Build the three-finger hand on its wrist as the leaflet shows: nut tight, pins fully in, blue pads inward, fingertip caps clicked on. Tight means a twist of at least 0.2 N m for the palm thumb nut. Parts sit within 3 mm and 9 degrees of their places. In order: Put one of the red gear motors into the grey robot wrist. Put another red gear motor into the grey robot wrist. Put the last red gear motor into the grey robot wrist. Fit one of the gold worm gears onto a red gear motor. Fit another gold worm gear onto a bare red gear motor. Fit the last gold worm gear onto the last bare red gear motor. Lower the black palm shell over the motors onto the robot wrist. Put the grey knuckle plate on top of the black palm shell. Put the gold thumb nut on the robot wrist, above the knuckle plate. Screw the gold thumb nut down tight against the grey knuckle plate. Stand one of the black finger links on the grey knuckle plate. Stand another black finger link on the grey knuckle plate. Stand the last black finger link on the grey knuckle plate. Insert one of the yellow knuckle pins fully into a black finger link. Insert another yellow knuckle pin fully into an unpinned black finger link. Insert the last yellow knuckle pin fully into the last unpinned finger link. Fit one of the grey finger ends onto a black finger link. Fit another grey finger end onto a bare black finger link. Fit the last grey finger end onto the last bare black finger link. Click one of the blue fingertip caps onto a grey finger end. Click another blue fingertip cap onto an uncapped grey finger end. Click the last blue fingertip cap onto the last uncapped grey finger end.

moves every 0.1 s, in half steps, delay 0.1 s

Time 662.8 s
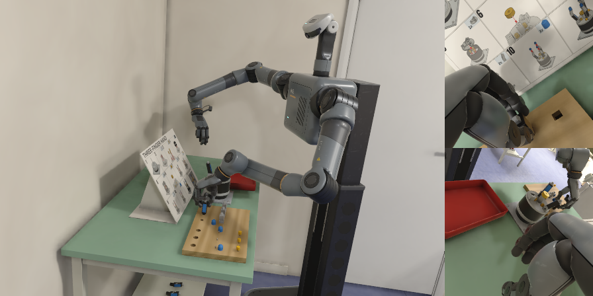C517 R488625704500600500535500406036t517520623i526573625m506573624r487540566e550532720 L498652572500600499600500490015t517472624i525440625m506440625r487460567e588599506

Lt503473490i499512495m500509495r500500497
Lt503473490i499514495m500511495
Lt503474490i499515494m500512495r500500497
Li499516494r500500497
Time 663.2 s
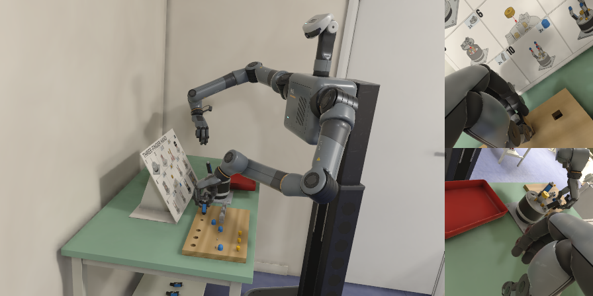C517 R488625704500600500535500406036t517520623i526573625m506573624r487540566e550532720 L498652572500600499600500490012t517468623i525440625m506440624r487460563e588599506

Lt502481494i499512496m500509496
Lt502482494r500500497
L502496501
L502490501r500499497
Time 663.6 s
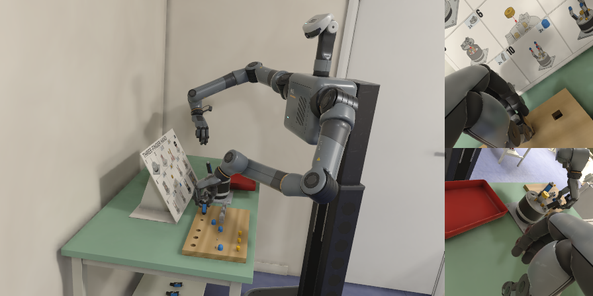C517 R488625704500600500535500406036t517520623i526573625m506573624r487540566e550532720 L499652572500600499600500490012t517469623i525440625m506440624r487460560e588599506

L500478500
L500464500500502500500e490488487
L501448507501504498500r500499499
L505432515501508496500
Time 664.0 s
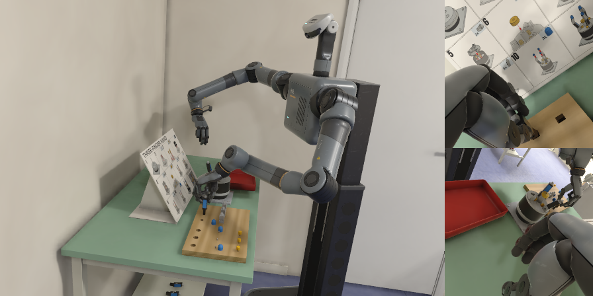C517 R488625704500600500535500406036t517520623i526573625m506573624r487540566e550533720 L499644572500600500599500489012t517469623i525440625m506440624r487459558e586597504

L509418527500512496500
L511408537498518495500t503480493r500499499
L513406548499520493500t503478492i499514495m500510495
L516412558497522492500t503475491i499515494m500511495e439480517
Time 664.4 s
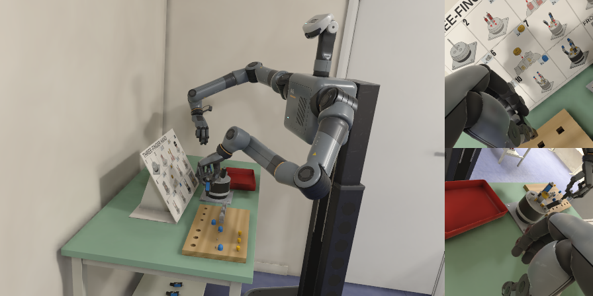C517 R488625704500600500535500406036t517520623i526573625m506573624r487540566e550533720 L501626580504600499597496478012t517468623i525440625m506440624r486457557e578593504

L519428570497522492500t503474490i499516494m500512495e434482530
L524442585497522492500e433488544
L527456595497522492500t503477492i499514495m500510496
L529462600497524492500t503480493i499512495m500508496
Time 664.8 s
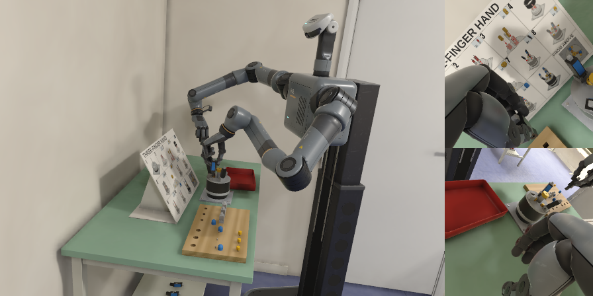C517 R488625704500600500535500406036t517520623i526573625m506573624r487540566e550532720 L506612597509600496592490462012t517468623i525441625m506440624r486457556e564591513

L530468603497524492500t502482494i499512496
L529468604499522493500
L530470603499522493500m500508497
L529474600496522494500t502480493e451474579
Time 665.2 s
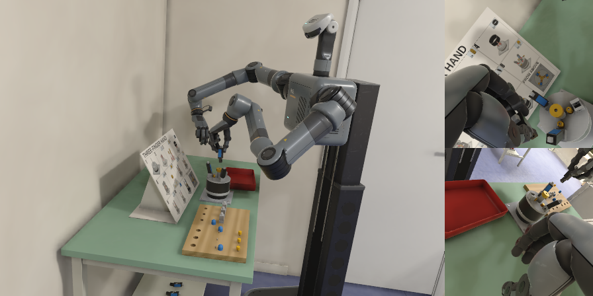C517 R488625704500600500535500406036t517520623i526573625m506573624r487540566e550532720 L512606620513599491583484447012t517469623i525440625m506440624r486457556e552588530

L526486586495518496500e452460561
L518500568497514497500m500509496e461458538
L511520543501510498500t503478492i499514495m500510495e474466516
L507540520501504498500t503476491i499515494m500511495e490484498
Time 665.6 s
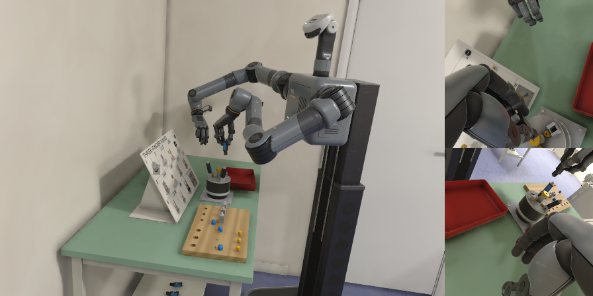C517 R488625704500600500535500406036t517520623i526573625m506573624r487540566e550532720 L517606635515598486576480439012t517468623i525440625m506440624r486457556e543580540

L503554503t503474490i499516494m500512495e504504491
L500558500t503477492i499514495m500510496
L498556499t502482494i499512496m500508497
L500550500
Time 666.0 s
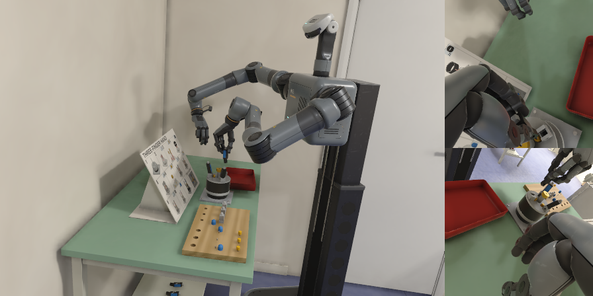C517 R488625704500600500535500406036t517520623i526573625m506573624r487540566e550532720 L517618636515598486576480438012t517469623i525441625m506440625r486457556e545582539

L501540498
L501526498
L501514498502500501500
hold
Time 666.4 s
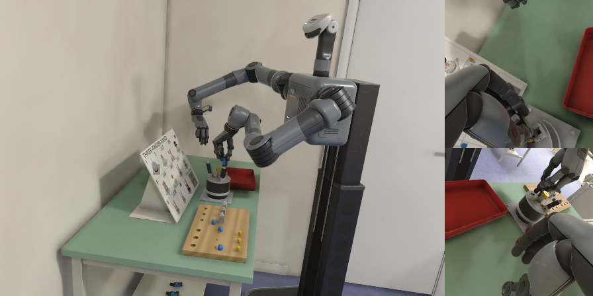C517 R488625704500600500535500406036t517520623i526573625m506573624r487540566e550532720 L517624636515598487576480438012t517469623i525440625m506440625r486457556e546584538

hold
hold
L500502500500502500500
L499504502
L497506501500502500500
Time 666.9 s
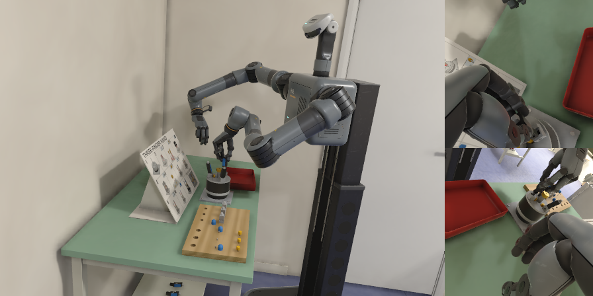C517 R488625704500600500535500406036t517520623i526573625m506573624r487540566e550532720 L517624636515598487576480438012t517469623i525440625m506440625r486457556e546584538

L499506502500504500500
L499506502
L497504501
L497504501
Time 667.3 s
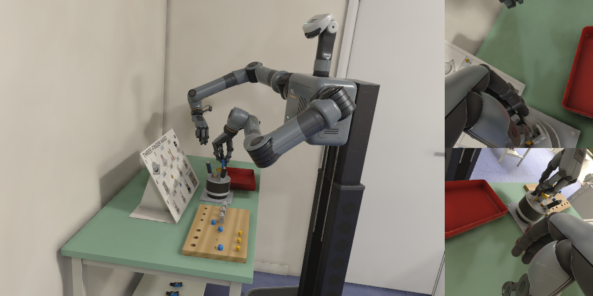C517 R488625704500600500535500406036t517520623i526573625m506573624r487540566e550532720 L516626636515598487575480436012t517469623i525440625m506440625r486457556e546584538

L499504502501500503500
L507502499504500512500
L515500495506500524500
L520500493508502529500
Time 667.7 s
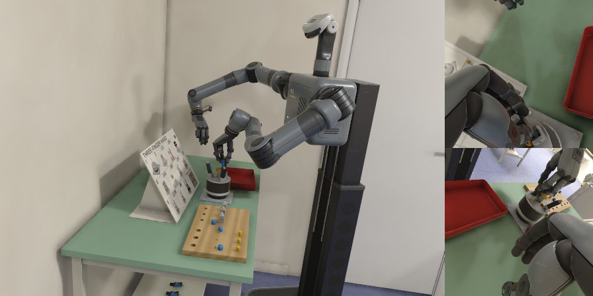C517 R487625704500600500535500406036t517520623i526573625m506573624r487540566e550532720 L517626636506599489576488436012t517469623i525440625m506440625r486457556e548585536

L519502495506502528500t503480494m500509496
L513502499503500519500
L507502503502500505500t503482494m500508496
L500502500505500498500t502482494
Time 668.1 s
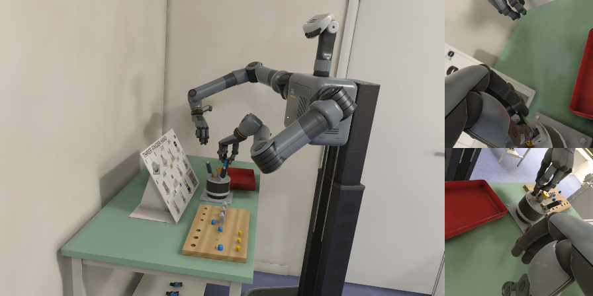C517 R488624704500600500535500406036t517520623i526573625m506573624r487540566e550532720 L520627636492599492576501435012t517469624i525440625m506440625r486457556e550587533

L496502494509500493500
L493502491510500491500
L495502491510500491500
L498502495507500494500
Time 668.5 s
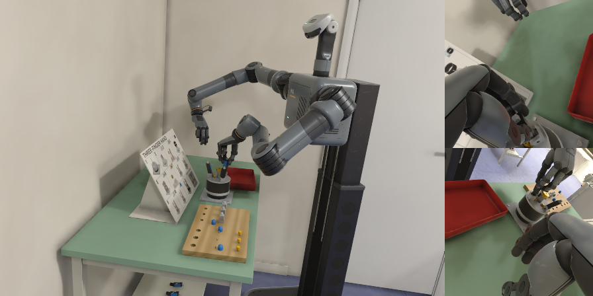C517 R488625704500600500535500406036t517520623i526573625m506573624r487540566e550532720 L519627635497600499576501435012t517469624i525440625m506440624r486457556e552588529

hold
hold
L500504500
L500510500
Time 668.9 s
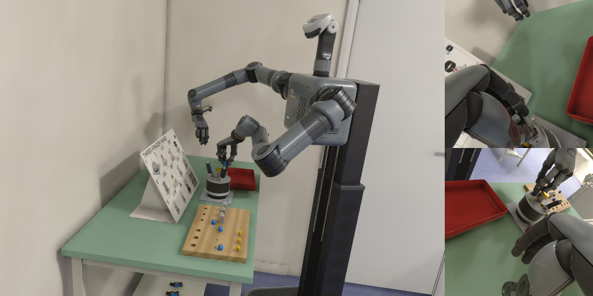C517 R488625704500600500535500406036t517520623i526573625m506573624r487540566e550532720 L519628635498600500576501435012t517469624i525440625m506440624r486457556e552588529

L500512500
L500512500
hold
hold
